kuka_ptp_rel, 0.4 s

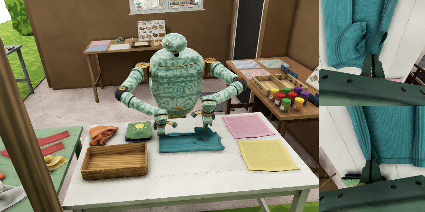R joints 95 30 -99 86 142 -110 6, 464 -149 840, -41 1 -91, 91 -8 -41, 2. L joints 97 26 -90 85 137 -117 5, 506 118 891, -24 0 -97, -97 7 24, 4. Torso joints 253. Base. Camera 1729 -201 1736, -88 3 -48, 7 100 -5

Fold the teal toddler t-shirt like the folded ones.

R: PTP_REL {A1 -1.12, A2 -5.18, A3 -1.41, A4 -12.92, A5 8.55, A6 -6.76, A7 -4.03}
R: GRIP(0.0)
L: PTP_REL {A1 -3.15, A2 -8.23, A3 0.31, A4 -20.29, A5 2.16, A6 -4.06, A7 -9.65}
L: GRIP(5.6)
